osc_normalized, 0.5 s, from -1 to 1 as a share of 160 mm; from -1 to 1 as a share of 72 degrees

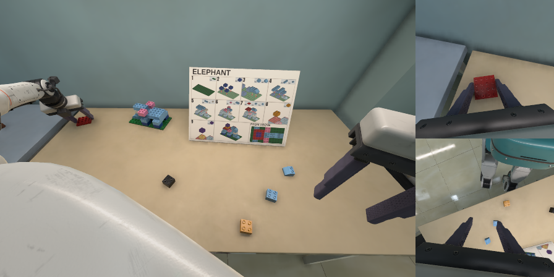R 349 -120 233, 0 0 -100, 0 100 0, 70. L 343 885 17, 31 39 -87, 79 -61 0, 63. Base. Head 30 47. Camera 139 40 503, 60 34 -73, 50 -87 0

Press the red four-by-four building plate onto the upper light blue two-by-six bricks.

[0.000, 0.000, 0.000, 0.000, 0.000, 0.000, -0.10, 0.063, -0.136, 0.154, -0.001, 0.000, 0.047, 0.18, 0.000, 0.000, 0.000, 0.000, 0.000]
